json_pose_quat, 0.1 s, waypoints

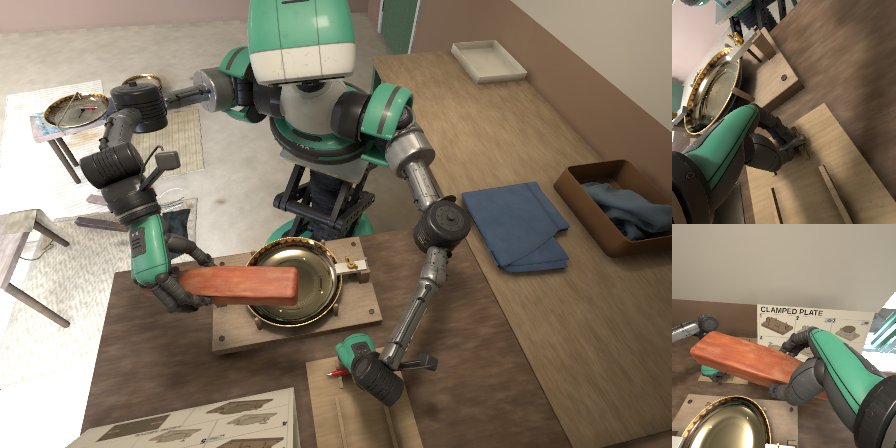R 639 79 287, -20 51 -84, 93 37 0, 44, tips 15 16 125, 24 77 125, 6 75 125, -10 43 56, -22 42 51. L 572 353 -4, 13 7 -99, 78 60 14, 8, tips 15 -35 124, 23 -57 126, 6 -58 125, -10 -43 56, -22 -41 51. Base. Camera 792 369 796, -56 -23 -80, -41 91 2
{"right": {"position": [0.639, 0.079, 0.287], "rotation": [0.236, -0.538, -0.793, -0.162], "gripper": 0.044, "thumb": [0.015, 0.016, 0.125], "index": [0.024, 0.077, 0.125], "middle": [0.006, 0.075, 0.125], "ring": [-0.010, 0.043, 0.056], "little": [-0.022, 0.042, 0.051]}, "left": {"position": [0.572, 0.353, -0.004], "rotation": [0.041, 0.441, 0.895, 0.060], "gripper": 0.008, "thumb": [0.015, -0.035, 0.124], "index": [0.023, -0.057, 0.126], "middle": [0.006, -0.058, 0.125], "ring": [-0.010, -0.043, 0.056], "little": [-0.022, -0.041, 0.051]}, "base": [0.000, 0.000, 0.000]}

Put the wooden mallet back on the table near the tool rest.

{"right": {"position": [0.638, 0.079, 0.288], "rotation": [0.240, -0.539, -0.791, -0.164], "gripper": 0.030, "thumb": [0.019, 0.051, 0.114], "index": [0.022, 0.059, 0.121], "middle": [0.005, 0.059, 0.120], "ring": [-0.011, 0.043, 0.056], "little": [-0.021, 0.042, 0.051]}, "left": {"position": [0.571, 0.352, -0.005], "gripper": 0.012, "thumb": [0.015, -0.033, 0.125], "index": [0.023, -0.060, 0.126], "middle": [0.006, -0.059, 0.125]}, "base": [0.000, 0.001, -0.001]}
